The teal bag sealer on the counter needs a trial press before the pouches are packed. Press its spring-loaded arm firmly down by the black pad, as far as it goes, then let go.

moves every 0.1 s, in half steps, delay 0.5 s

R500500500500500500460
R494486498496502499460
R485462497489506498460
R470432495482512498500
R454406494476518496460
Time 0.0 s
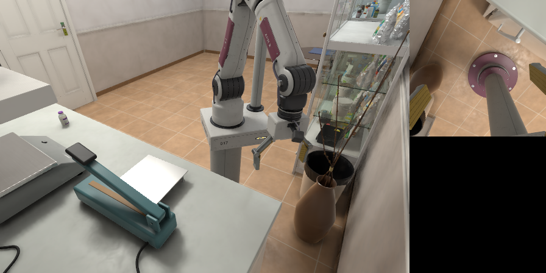C535 R557625385500600500402500482144

R438392493471522497460
R423390490468522498460
R413396491469524499460
R405402488468524501460
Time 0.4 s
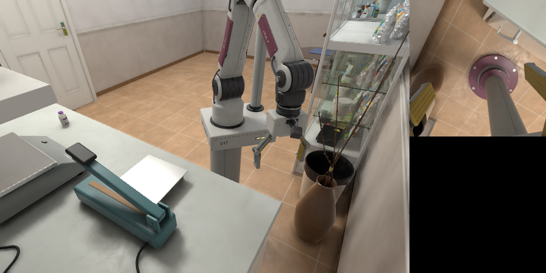C535 R555622384501600497401500484122

R396408487470524502460
R391416488472524503481
R385424487473524504500
R379432488475524505500
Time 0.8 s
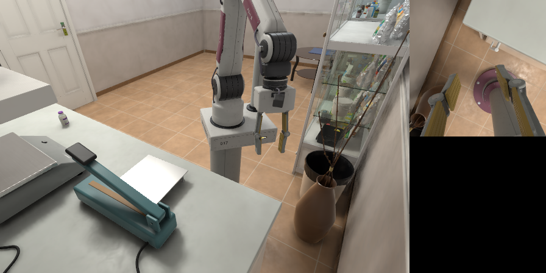C535 R543602383501597477400501498045

R376438486477522506500
R371446485480524506500
R368452486483524508500
R366460486486524507500
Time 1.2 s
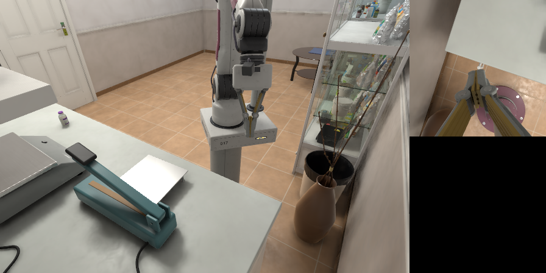C535 R525587381497592462401501511000

R363466487487524506500
R361472486490524505500
R361478486491524506500
R361484486494524506500
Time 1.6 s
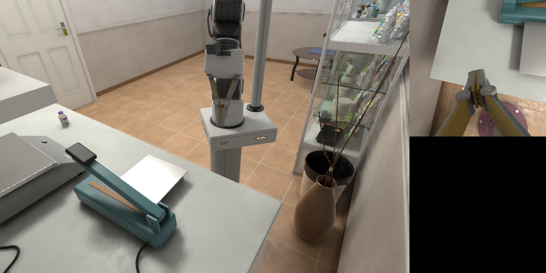C535 R507579379490587452403501523000

R361490486497524505500
R358496486499524502500
R358502486501524503500
R358506486501526503500
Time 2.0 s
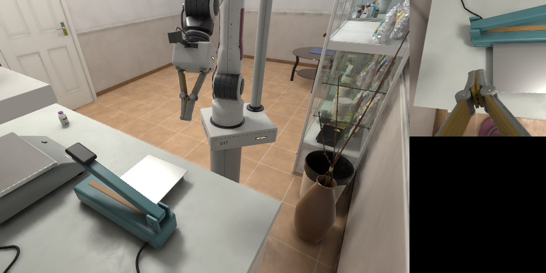C535 R484573377481583448406501535000

R361512486501526503500
R361518486501524503500
R370522487499522502500
R383524488499520502500
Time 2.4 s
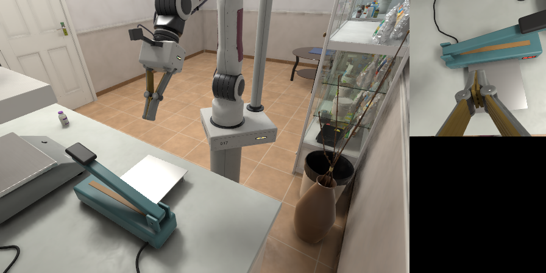C535 R461571374474582449412501548000

R406524491499518502500
R426522492501514503500
R451516494
hold
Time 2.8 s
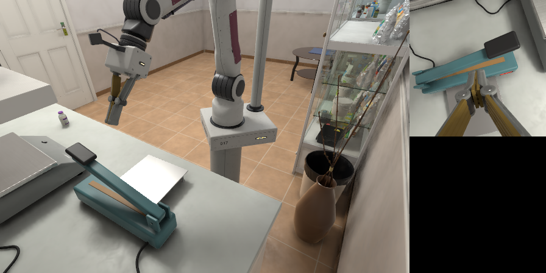C535 R438572372466582454420500559000

R491504499500502500500
hold
hold
R499500497
